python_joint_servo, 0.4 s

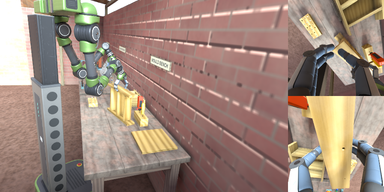R joints -29 5 115 -22 -86 -149, 487 -39 272, -1 1 -100, -99 12 1, 68, tips 0 -41 144, 12 44 147, -12 44 146. L joints 4 17 120 36 -110 141, 529 188 384, 0 0 -100, 55 -83 0, 8, tips 0 14 146, 12 -12 146, -12 -12 147. Torso joints 749. Base. Camera -457 -1317 745, 66 68 -31, 73 -67 8
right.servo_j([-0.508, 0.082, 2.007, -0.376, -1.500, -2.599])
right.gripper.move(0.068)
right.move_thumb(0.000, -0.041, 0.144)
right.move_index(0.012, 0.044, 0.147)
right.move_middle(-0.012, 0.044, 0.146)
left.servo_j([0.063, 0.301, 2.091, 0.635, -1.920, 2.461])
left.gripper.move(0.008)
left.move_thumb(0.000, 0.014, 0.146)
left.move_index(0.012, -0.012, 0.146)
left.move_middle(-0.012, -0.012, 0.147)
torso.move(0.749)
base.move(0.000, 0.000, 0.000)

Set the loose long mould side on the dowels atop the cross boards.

right.servo_j([-0.510, 0.074, 1.983, -0.378, -1.472, -2.587])
right.gripper.move(0.053)
right.move_thumb(0.000, -0.005, 0.134)
right.move_index(0.012, 0.013, 0.141)
right.move_middle(-0.012, 0.012, 0.140)
left.servo_j([0.063, 0.303, 2.087, 0.635, -1.919, 2.461])
left.gripper.move(0.009)
left.move_middle(-0.012, -0.011, 0.147)
